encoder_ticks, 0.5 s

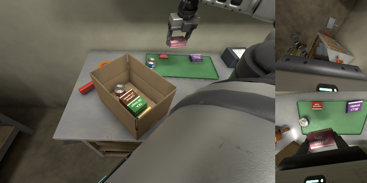R joints 82 92 -84 92 -94 83 35, 366 -556 1013, 9 -7 -99, -57 -82 1, 74. L joints 50 81 -33 118 -88 93 94, 388 352 1092, 22 -13 -97, 84 -48 26, 0. Torso joints 475. Base. Head -43 53. Camera 94 -50 1339, 44 -41 -80, -68 -73 0
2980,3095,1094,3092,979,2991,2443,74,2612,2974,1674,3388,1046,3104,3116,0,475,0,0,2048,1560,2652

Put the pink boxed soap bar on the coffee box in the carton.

3010,3065,1179,3314,1008,3108,2537,64,2612,2975,1674,3389,1047,3103,3116,0,475,0,0,2048,1561,2651
